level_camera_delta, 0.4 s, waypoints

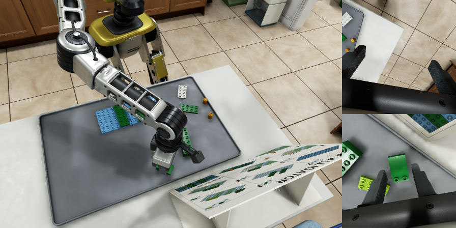R 27 667 318, 0 100 0, -34 0 -94, 44. L 268 381 804, 0 100 0, 80 0 60, 110. Base. Camera 711, 5 80 60, 100 -6 0

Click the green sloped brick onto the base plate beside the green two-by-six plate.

R498520501500504500500 L500500500
